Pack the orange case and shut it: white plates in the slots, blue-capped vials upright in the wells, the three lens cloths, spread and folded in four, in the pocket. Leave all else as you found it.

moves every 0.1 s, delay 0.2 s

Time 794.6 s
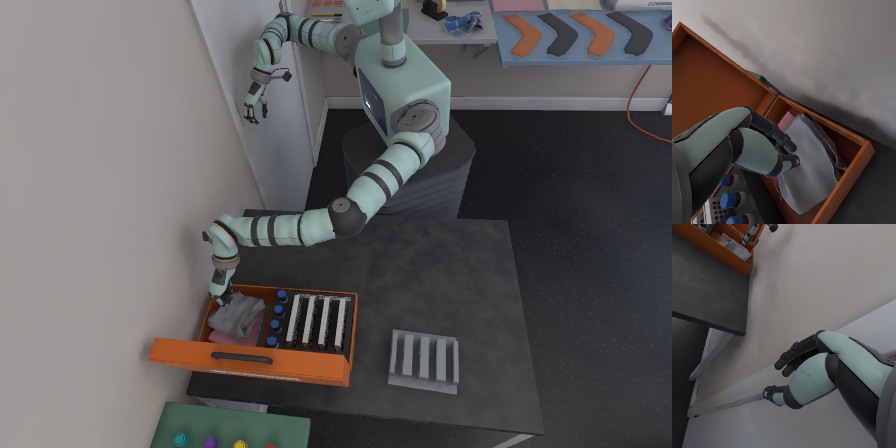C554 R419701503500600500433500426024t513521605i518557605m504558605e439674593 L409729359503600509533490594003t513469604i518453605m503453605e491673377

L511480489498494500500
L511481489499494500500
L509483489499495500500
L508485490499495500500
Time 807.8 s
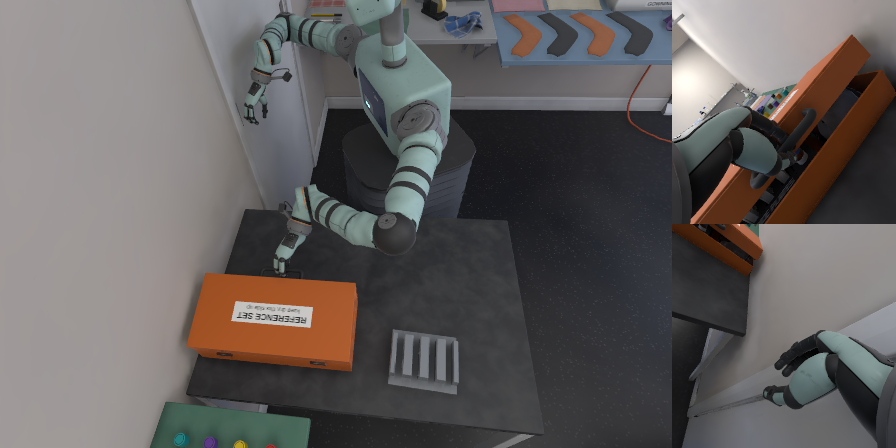C554 R419701503500600501433500426024t513521605i518557605m504558605e439674593 L445729375483594470537535586000t512464603i518451605m503458605e515671363

L500504504499500500500t502493498
L500504505e493503503
L500504504499501499500e495503502
L500504504e496505502
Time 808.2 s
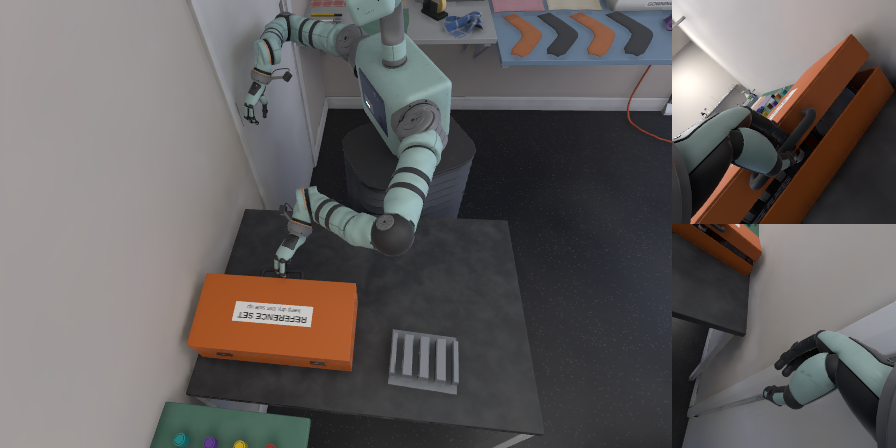C554 R419701503500600500433500426024t513521605i518557605m504558605e439674593 L444731375483593469537536586000t512465603i518451605m503458604e514673364

L500504504499500500500e495505502
L500503504499500500500e495504502
L500503504e495506503
L500504504e496505502
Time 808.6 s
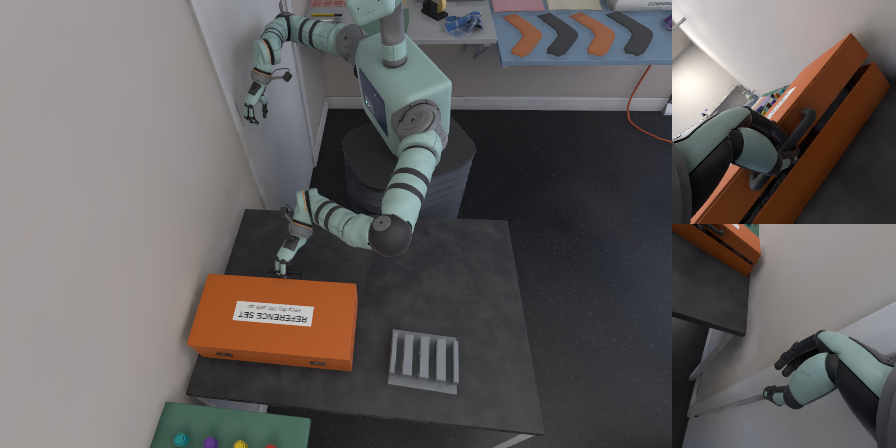C554 R419701503500600500433500426024t513521605i518557605m504558605e439674593 L444733376483593467537537585000t512465603i518451605m503458604e513674364

L501504504499501499500e495505503
L501504504e497506502
L500503503e497504502
L500502503500500500500e496503502
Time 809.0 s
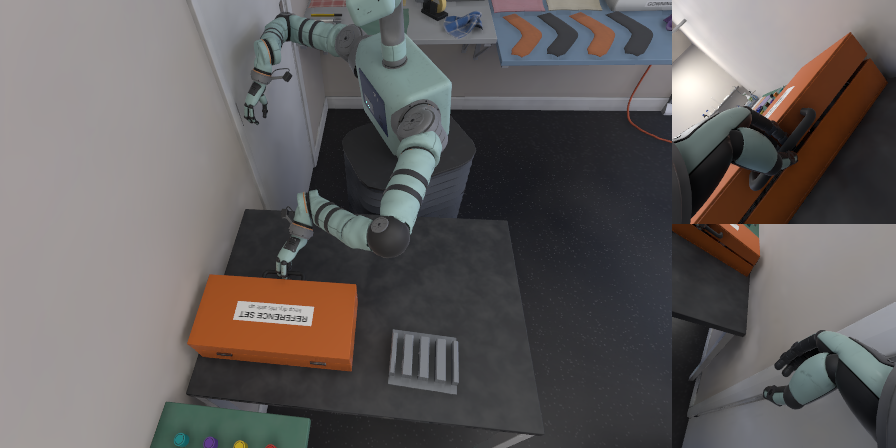C554 R419701503500600500433500426024t513521605i518557605m504558605e439674593 L445736376483593467538537585000t513465603i518451605m503458604e512676365

L501501503t502492497i499510496m501503499e496502502
Le497502502
L500499503
hold
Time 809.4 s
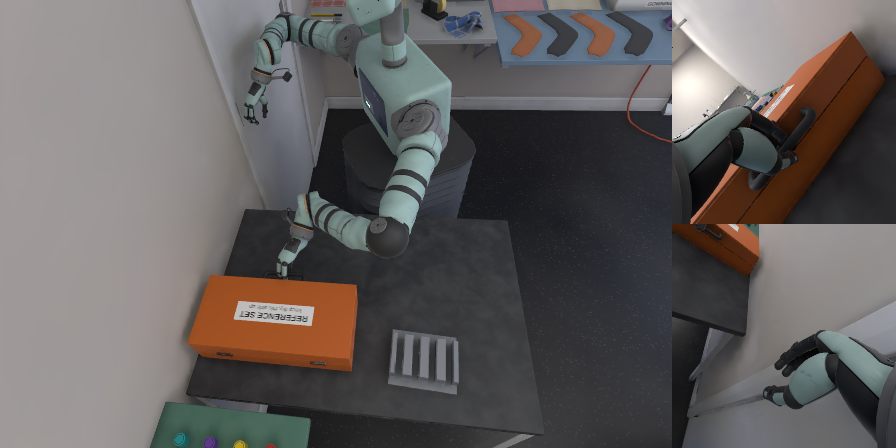C554 R419701503500600500433500426024t513521605i518557605m504558605e439674593 L444737376483593467537538585000t513465603i518452604m504459604e512676365

hold
L501499503
L501500503
L500500503
L500501503
L501501502
